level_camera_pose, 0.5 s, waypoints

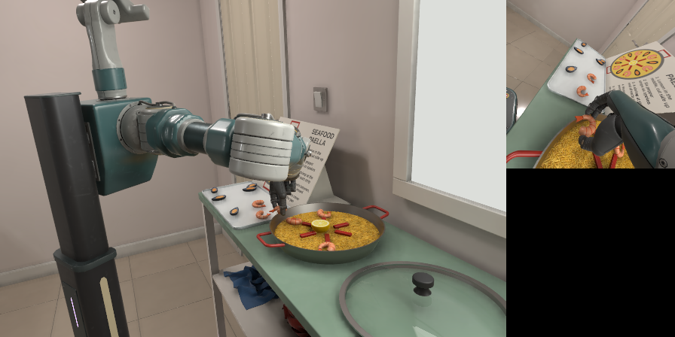R 49 393 967, -1 100 1, -19 -1 98, 40, tips 15 17 124, 24 71 126, 6 72 125, -10 41 60, -21 41 54. Base. Camera 475, -2 27 96, 100 7 0
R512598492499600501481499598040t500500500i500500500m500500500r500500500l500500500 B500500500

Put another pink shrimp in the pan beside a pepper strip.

R516599473499600501518500598025t500506499i499496499m500498499l501500500
